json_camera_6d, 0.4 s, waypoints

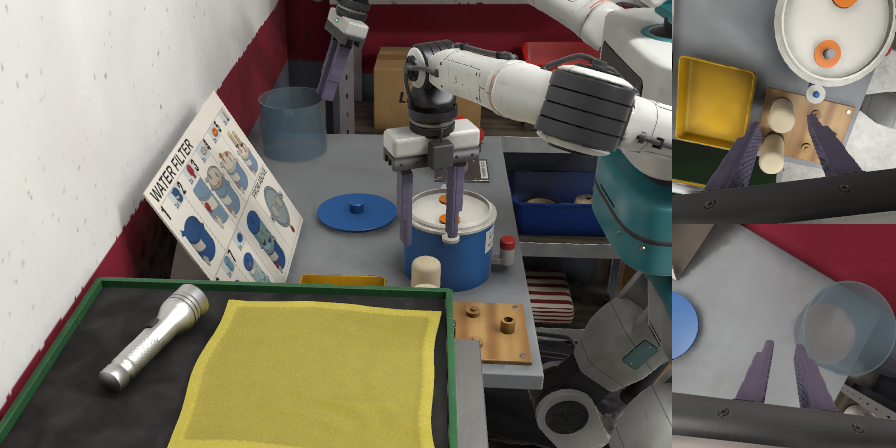R -22 -282 1767, -30 88 37, -28 -45 85, 28. L 139 11 1245, 3 88 48, 96 -15 22, 62. Base. Camera 1535, -3 -88 -47
{"right": {"position": [-0.022, -0.282, 1.767], "rotation": [-0.911, -0.150, -0.385, -0.284, -0.449, 0.847], "gripper": 0.028}, "left": {"position": [0.139, 0.011, 1.245], "rotation": [-0.268, -0.457, 0.848, 0.963, -0.152, 0.222], "gripper": 0.062}, "base": [0.000, 0.000, 0.000]}

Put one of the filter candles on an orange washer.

{"right": {"position": [-0.022, -0.282, 1.768], "rotation": [-0.911, -0.150, -0.385, -0.284, -0.449, 0.847], "gripper": 0.028}, "left": {"position": [0.137, 0.024, 1.246], "rotation": [-0.285, -0.448, 0.847, 0.958, -0.157, 0.239], "gripper": 0.062}, "base": [0.000, 0.000, 0.000]}
